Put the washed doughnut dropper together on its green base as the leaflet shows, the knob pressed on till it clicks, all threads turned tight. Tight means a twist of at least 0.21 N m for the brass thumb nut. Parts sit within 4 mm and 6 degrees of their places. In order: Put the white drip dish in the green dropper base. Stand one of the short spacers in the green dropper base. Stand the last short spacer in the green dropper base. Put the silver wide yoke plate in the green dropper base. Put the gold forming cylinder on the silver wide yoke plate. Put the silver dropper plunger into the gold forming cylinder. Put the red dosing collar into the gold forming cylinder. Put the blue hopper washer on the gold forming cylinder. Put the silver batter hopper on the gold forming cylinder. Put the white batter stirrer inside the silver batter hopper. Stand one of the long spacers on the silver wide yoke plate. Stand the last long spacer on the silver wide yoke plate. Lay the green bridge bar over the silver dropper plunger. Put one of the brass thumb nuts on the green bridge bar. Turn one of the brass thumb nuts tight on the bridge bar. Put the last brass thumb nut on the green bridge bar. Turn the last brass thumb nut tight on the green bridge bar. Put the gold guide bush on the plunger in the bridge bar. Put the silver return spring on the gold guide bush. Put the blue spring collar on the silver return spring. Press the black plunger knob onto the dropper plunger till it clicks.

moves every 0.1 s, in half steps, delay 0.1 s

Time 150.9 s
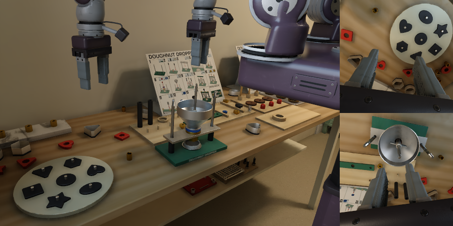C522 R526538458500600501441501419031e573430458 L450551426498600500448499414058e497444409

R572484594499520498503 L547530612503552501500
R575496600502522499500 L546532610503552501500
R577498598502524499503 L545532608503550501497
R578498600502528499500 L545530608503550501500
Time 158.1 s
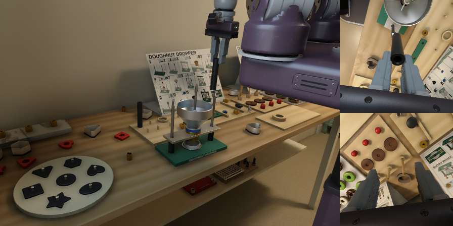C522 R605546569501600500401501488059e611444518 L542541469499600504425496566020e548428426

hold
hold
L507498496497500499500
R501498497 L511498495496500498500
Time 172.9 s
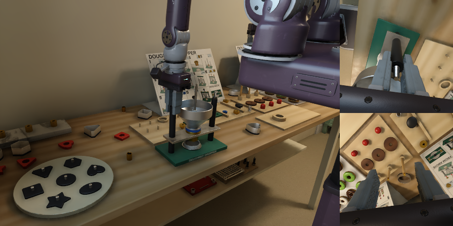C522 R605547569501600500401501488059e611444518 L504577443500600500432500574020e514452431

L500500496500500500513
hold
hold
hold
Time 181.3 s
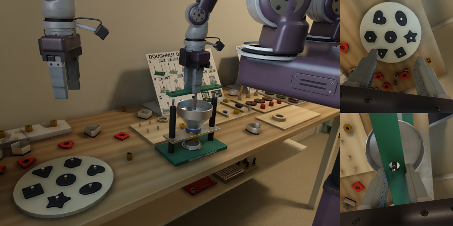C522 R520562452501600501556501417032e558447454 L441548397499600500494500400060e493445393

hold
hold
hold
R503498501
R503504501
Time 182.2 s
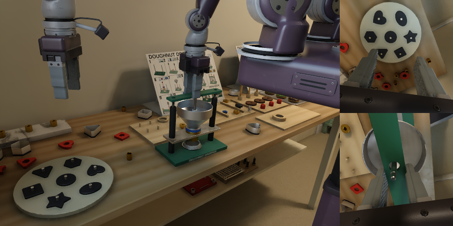C522 R520565452501600501556501417032e556450454 L441548397499600500494500400060e493445393

R503508501
R503508501
R503506501
R503506498
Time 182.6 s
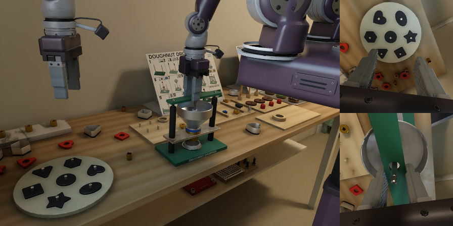C522 R520567452501600501556501417032e555451454 L441548397499600500494500400060e493445393

R503508498
R504508500
R503508501
R503506501
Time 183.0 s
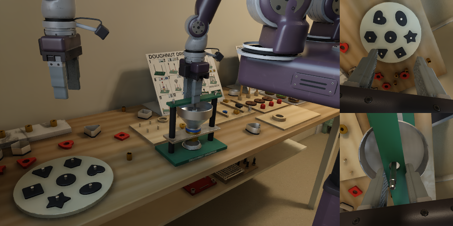C522 R520570452501600501556501417032e554453454 L441548397499600500494500400060e494445393

R503504501
hold
R503498501
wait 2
R503498501500502500512
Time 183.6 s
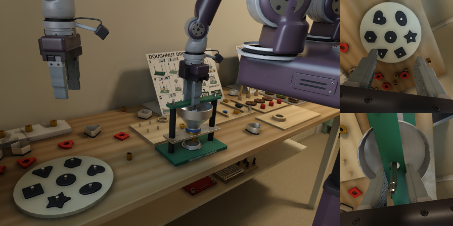C522 R520571452501600501556501417032e554454454 L441548397499600500494500400060e494445393

hold
hold
hold
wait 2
R503468498500498500500
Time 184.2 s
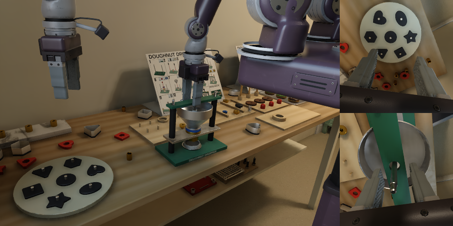C522 R520571452501600501555501416044e554454454 L441548397499600500494500400060e493445393

R503434501500496500500
R508412505498496501500
R516406514497496499503
R533428538499496498500
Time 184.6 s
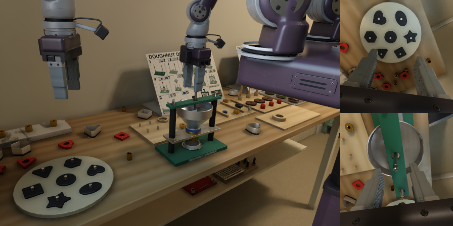C522 R520556453500600500557500418044e559445454 L441548396499600500494500400060e493445393

R550460563
R562490579
R570510588502504499500
R572518592502508499500
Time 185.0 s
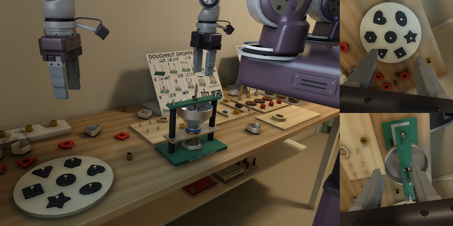C522 R531550467500600500558500418047e569436462 L441548397499600500494500400060e493445393

R575520592502510499503
R574522591502512499500
R575522592502514499500
R574524591502514499500
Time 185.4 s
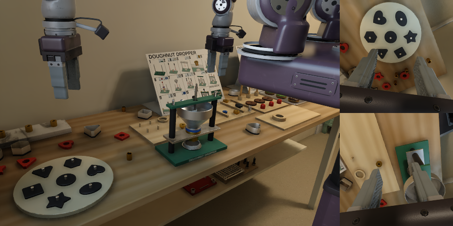C522 R546555487500600499551499414050e574436474 L441548397499600500494500400060e493445393

R574528591502514499500
R572538587502514499500
R568548585502512499503
R565558580503510498500
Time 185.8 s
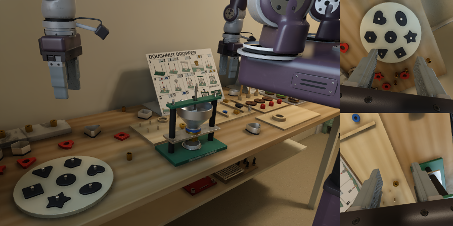C522 R560562507500600498542498409051e579440490 L441548397499600500494500400060e493445393

R563566576503508498500
R559576569
R554582565503500501500
R549582561
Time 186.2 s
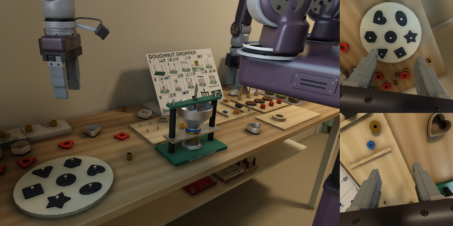C522 R572578523500600498538498408053e582452506 L441548397499600500494500400060e493445393

R548578555503498501503e521574562 Le498502501
R543570547
R533558538502498499500
R522546524
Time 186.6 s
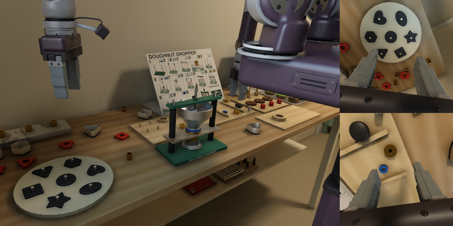C522 R580594535500600498540499408056e588468520 L441548397499600500494500400060e493445393

R513538511
R507520503503500501500
hold
L502498499
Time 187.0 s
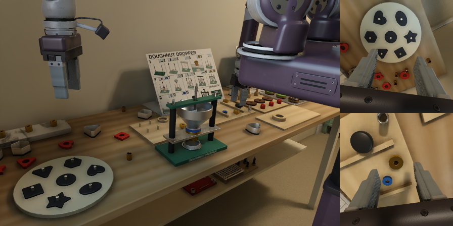C522 R582601538500600499540499408056e589476523 L441548397499600500494500400060e493445393

R503500498
R503504498500500500493
R502520499
R500538500500498500493
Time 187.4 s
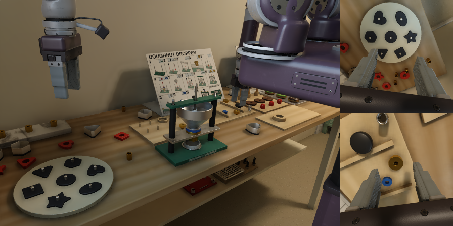C522 R583602538500600500540500408049e589477524 L441548397499600500494500400060e493445393

R502546499
R502542499
R502532499
R502522499
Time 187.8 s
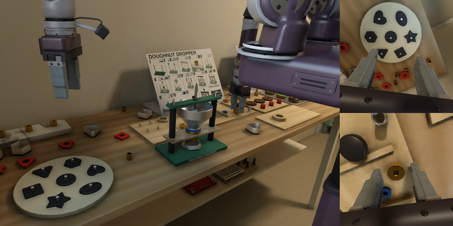C522 R583611538500600499541499409047e589486525 L441548397499600500494500400060e493445393

R502510499
hold
hold
R502498499500500500477
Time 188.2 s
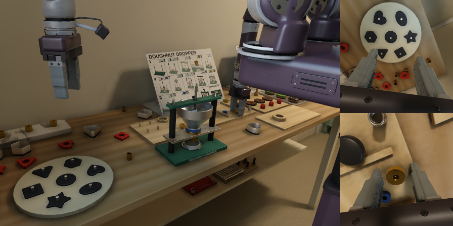C522 R582613538500600499541499409047e588489525 L441548397499600500494500400060e493445393

hold
hold
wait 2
R502498499500500500493
R502498499500500500504
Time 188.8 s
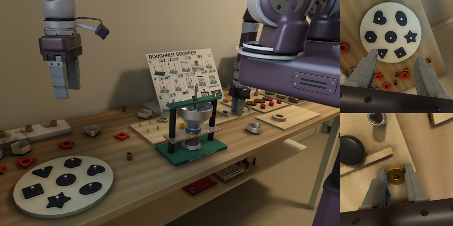C522 R583613538500600499541499409029e588489525 L441548397499600500494500400060e493445393

hold
hold
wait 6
R498476497500498500500
R495452491500494500500
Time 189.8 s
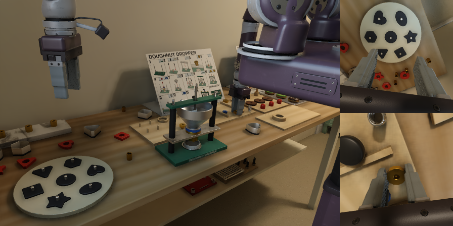C522 R583613537500600499541499409029e588489525 L441548397499600500494500400060e493445393

R478438476500480500500
R456436459500464500500
R433442445497450499500
R419452432497440499500
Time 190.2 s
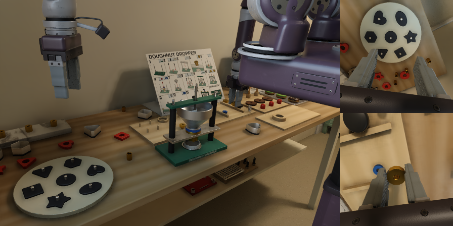C522 R575600531500600500558500419029e584477520 L441547397499600500494500400060e493445393

R413456427498434501500
R414456424498434501500
R414456424498434501500
R415454426498434501500
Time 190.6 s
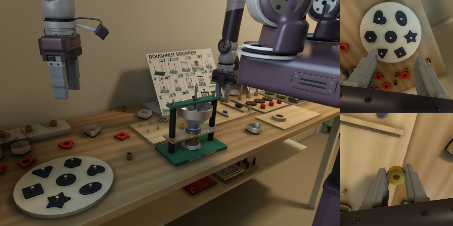C522 R557590515501600500590499456029e570467506 L441548397499600500494500400060e493445393

R417454422498436501500
R419454418498436501500
R423454416498438501500
R426452414498438501500
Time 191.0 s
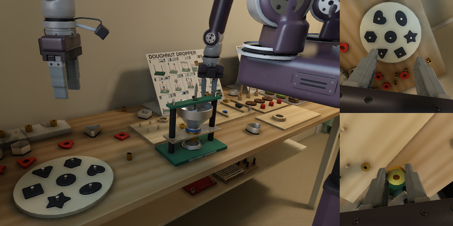C522 R539580498501600501600499503029e560459489 L441548397499600500494500400060e493445393

R433452410498438501500
R436452408498440501500
R441452403497440499500
R444450401496442500500
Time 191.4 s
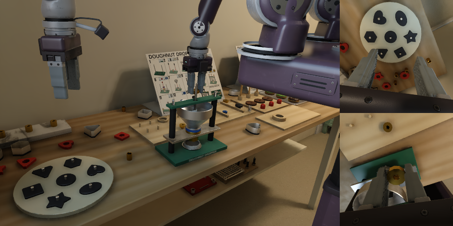C522 R524570478501600502588499547029e556453472 L441548397499600500494500400060e493445393

R446450400497444502500
R448450400498444501500
R450452406498448501500
R455460415497454499500
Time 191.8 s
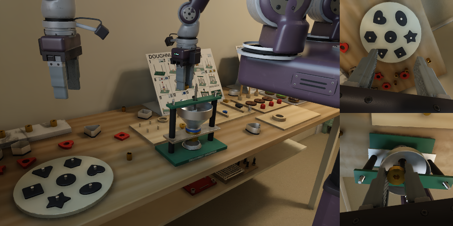C522 R512559456500600502561499579029e556449458 L441548397499600500494500400060e494445393

R466484429497464499500
R473506444498472501500
R486524469498484501500
R497534488
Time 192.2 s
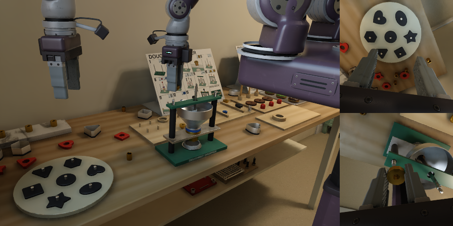C522 R505557442501600501540499592029e554451449 L441548397499600500494500400060e494445393

R502522499
R503506501
hold
hold
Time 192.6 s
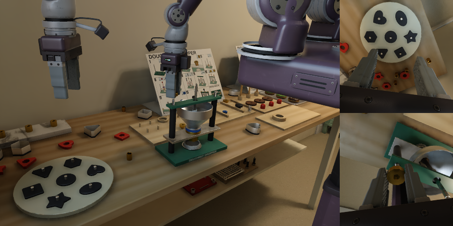C522 R504562442500600500539500592029e552455448 L441548397499600500494500400060e494445393

hold
R503502501
R504504502
R505506501
R504504500
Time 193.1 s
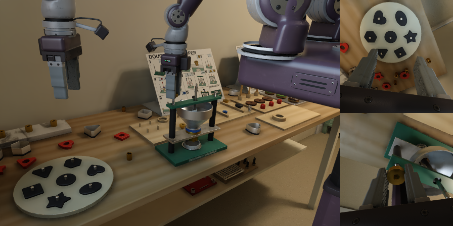C522 R504562442500600500539499592029e551455448 L441548397499600500494500400060e494445393

R502504499
R502502499
R503500501
R503502501
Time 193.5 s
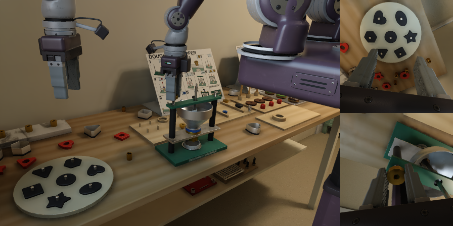C522 R504564442501600500539499592029e551456448 L441548397499600500494500400060e494445393

R503504501
R504508500
R503510498
R502508499
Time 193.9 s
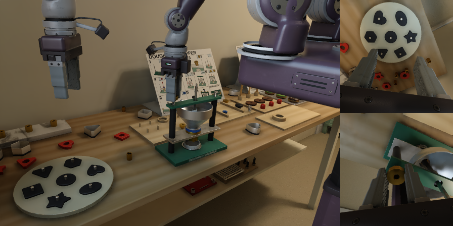C522 R505565442501600500539499592029e550457448 L441548397499600500494500400060e493445393

R502508499
R503506498
R503502498
R502498499
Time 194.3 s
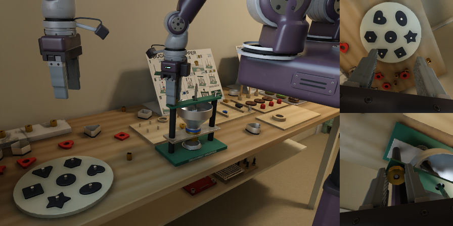C522 R504567442501600501539499592029e550458448 L441548397499600500494500400060e494445393

R502498499500500500500
hold
hold
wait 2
R503498498498546501505
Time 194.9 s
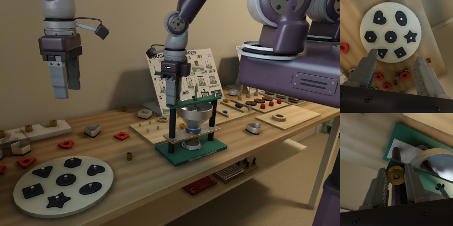C522 R504567442501600501539499592029e550459448 L441548397499600500494500400060e493445393

R503498498499592503500
R503498498500608500500
R503498498500610500500
R502498496500610500500
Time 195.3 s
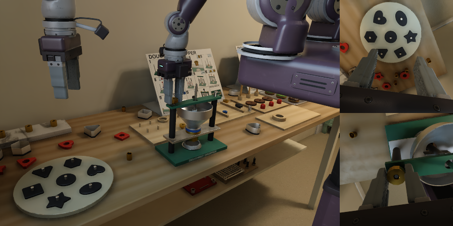C522 R504567442500600501587500550029e550458448 L441548397499600500494500400060e493445393

R502498496498604501500
R502498496498580501500
R502498496500552500500
R502498496500540500500
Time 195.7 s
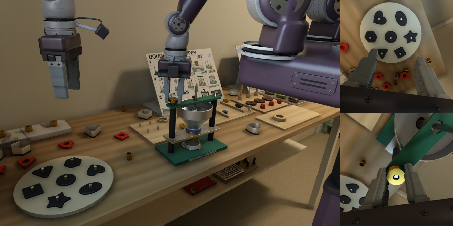C522 R505567442500600501599500485029e550458448 L441548397499600500494500400060e493445393

R502498496498538501500
R502498496498536501500
R502498496498542501500
R502498496498568501500
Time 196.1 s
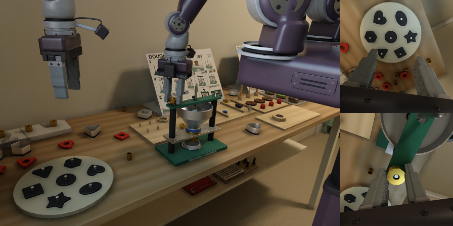C522 R505567442500600501590501457029e550458448 L441548397499600500494500400060e493445393

R503498498498594501500
R503498498500606500500
R503498498499606498500
R502498496498580501500
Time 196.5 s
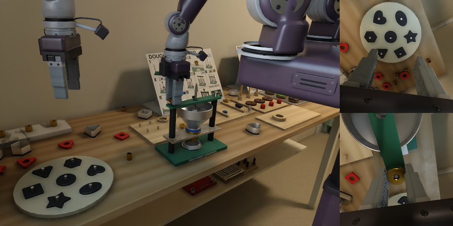C522 R505567442500600501542501409029e550458448 L441548397499600500494500400060e493445393

R502498496498552501500
R502498496498540501500
R503498498498538501500
R503498498498536501500
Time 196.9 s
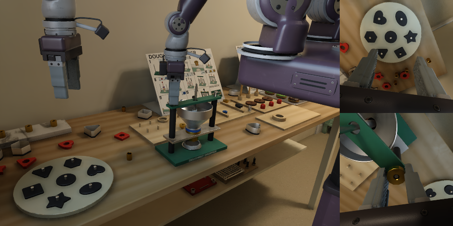C522 R505567442500600501502501400029e550458448 L441548397499600500494500400060e494445393

R503498498500542500500
R503498498499568498500
R503498498498594501500
R503498498498608501500
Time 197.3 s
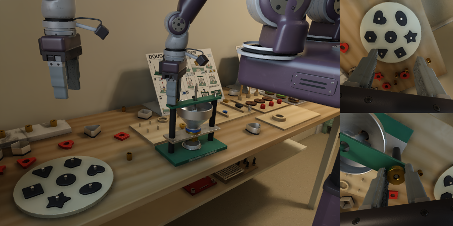C522 R505567442500600501459501409029e550459448 L441548397499600500494500400060e493445393

R503498498498610501500
R503498498498610501500
R503498498498610501500
R503498498498610501500
